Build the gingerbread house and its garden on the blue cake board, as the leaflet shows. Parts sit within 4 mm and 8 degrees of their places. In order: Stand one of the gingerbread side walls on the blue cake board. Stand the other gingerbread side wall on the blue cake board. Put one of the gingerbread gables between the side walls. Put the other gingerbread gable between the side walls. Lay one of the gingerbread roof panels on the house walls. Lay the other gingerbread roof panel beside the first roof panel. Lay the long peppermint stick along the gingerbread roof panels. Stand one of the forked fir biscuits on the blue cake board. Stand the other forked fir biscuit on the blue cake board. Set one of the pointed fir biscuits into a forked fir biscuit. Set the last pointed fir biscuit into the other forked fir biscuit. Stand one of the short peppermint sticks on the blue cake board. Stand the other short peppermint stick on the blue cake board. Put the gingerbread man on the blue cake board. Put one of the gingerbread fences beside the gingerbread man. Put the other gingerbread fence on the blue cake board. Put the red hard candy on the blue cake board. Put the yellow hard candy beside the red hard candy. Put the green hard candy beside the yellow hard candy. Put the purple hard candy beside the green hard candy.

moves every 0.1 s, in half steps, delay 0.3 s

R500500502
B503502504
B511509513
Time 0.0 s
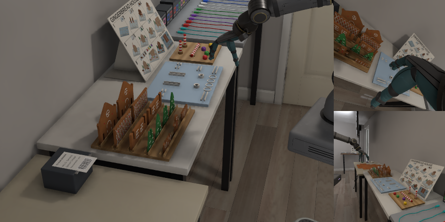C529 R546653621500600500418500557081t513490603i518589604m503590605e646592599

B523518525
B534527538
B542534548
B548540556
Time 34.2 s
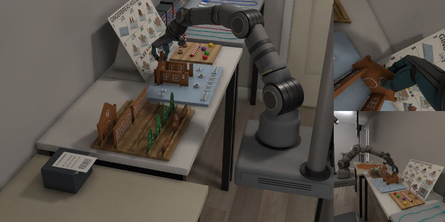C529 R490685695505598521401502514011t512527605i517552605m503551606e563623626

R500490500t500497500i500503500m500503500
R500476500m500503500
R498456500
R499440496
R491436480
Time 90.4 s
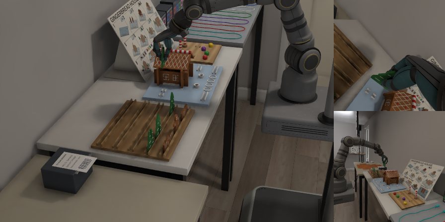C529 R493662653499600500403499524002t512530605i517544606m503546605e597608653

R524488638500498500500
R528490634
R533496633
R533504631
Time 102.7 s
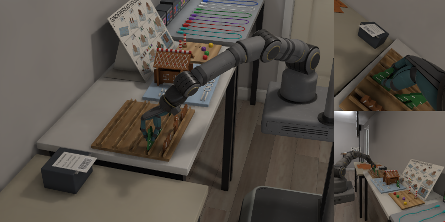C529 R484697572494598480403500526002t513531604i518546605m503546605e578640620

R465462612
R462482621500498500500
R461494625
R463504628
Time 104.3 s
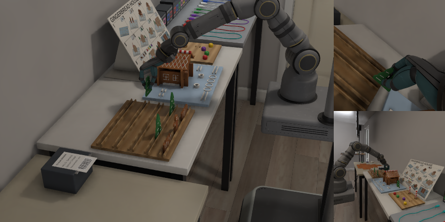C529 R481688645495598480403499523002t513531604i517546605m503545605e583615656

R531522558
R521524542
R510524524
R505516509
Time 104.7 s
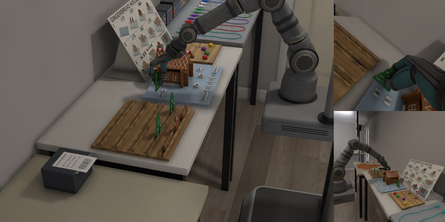C529 R488691658494598480402499522002t513531604i517546605m503545605e588612663

hold
hold
hold
hold
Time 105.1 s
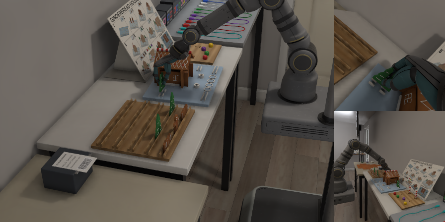C529 R491695664495598480402499522002t513531604i517546605m503545605e588612666

hold
R498500500
hold
hold
R500500500
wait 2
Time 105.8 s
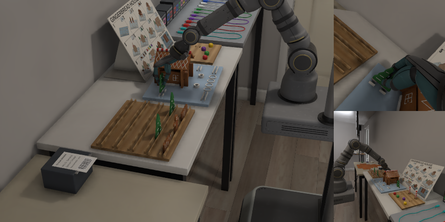C529 R491695663495598480402499522002t513531604i517546605m503545605e588612666

R502500502500498500500
R502502500500494500500
R502506500500492502500
R502508498499490504500
R502512500
R502514500
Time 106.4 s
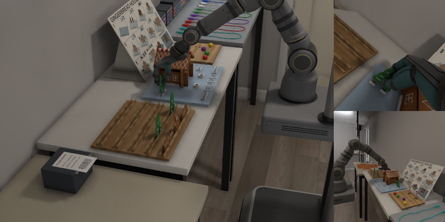C529 R491695663495598480402499520002t513531604i517546605m503545605e588612667

R500516500
R500514500
hold
R500504502
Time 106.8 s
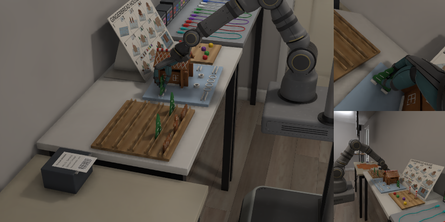C529 R492698663494598479401498517002t513531604i517546605m503545605e588613669

hold
hold
hold
Rt500506498i500496499m500497499
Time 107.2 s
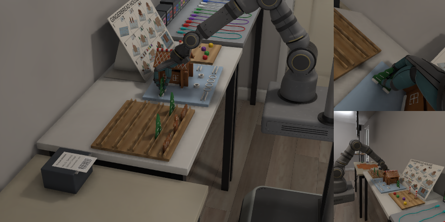C529 R491699663494598479401498517002t513531604i517546605m503545605e587613669

Rt500502500i500499500m500499500
Rt500499500i500501500m500501500
Rt500499500i500501500m500501500
Rt500498500i500502500m500502500
Rt500498500i500503500m500503500
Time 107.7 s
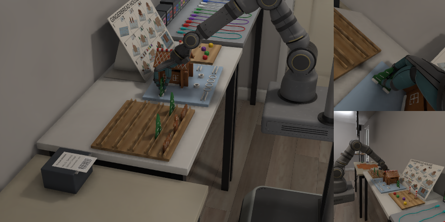C529 R491699663494598479401498517003t513531605i517547606m503545606e587613669

Rt500496500i500504500m500504500
Rt500498500m500505500
hold
hold
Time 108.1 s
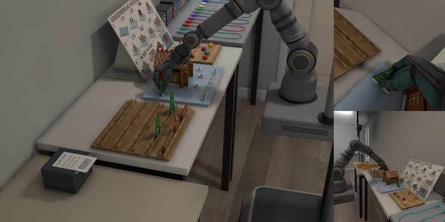C529 R491699663494598479401498517007t513529605i517549606m503548606e587613669

R502498500t500499500i500501500
R502490500t500497500i500503500m501503500
R500480500
R500460502
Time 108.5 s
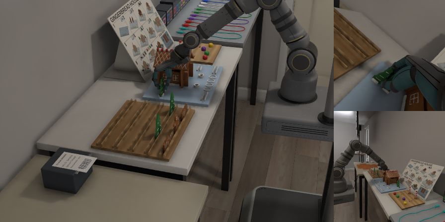C529 R491699663494598479401498517013t513527605i517552606m503552606e587613669

R500444502
R500432500
R503430492
R510438463500506498500
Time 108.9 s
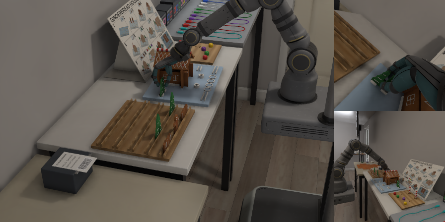C529 R491695663494598479401498517018t512524605i517554606m504555606e588612669

R522450431498510498500
R529462399498514498500
R532470390500516498500
R532480392500516498500
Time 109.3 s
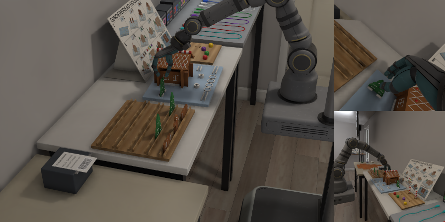C529 R492684660494598479402498518019t512524605i517555606m504555606e593609666

R531486398500516498500
R527496411498514498500
R522504427500512498500
R514514454
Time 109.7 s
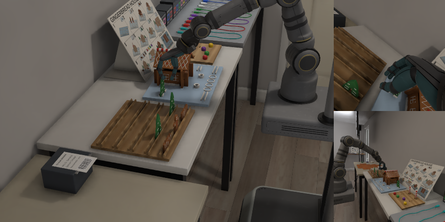C529 R498679641493598480404499527019t512524605i517555606m504555606e599607657

R506518477500504500500
R503516494
R500508500
hold
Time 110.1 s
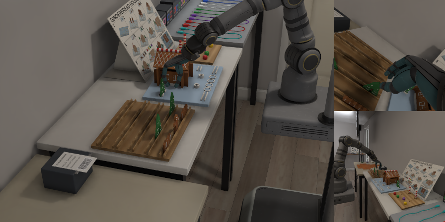C529 R502680629493598481406500533019t512524605i517555606m504555606e601606653

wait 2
Ri500501500
Rt500496501i500506501m500497498
Rt500486502i499516502m500487488
Rt500475500i497526500m501482473
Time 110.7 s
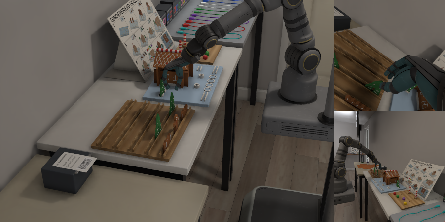C529 R502681628493598481406500533019t512524605i517555606m504555606e600607652

Rt501471498i496527497m501486463
Rt501478497m501494473
Rt500488497i498509497m500500485
Rm500500494
